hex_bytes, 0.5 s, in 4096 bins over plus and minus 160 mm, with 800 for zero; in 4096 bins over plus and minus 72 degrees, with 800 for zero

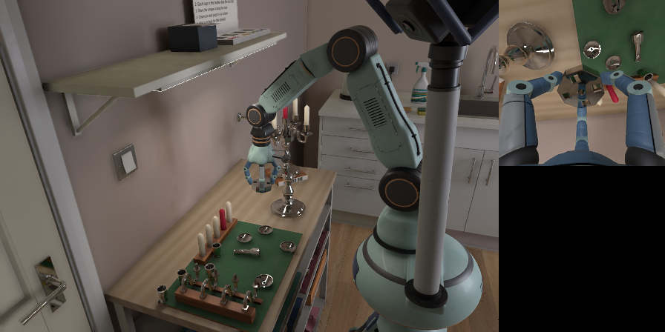R 17 592 1088, -2 100 0, -87 -2 -49, 63, tips 0 -40 146, 33 19 146, -35 20 146. Base. Camera 775, -2 43 90, 100 4 0

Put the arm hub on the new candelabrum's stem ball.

4DC3DF62180D81491CA9280080080080C7F1800800800800800800800
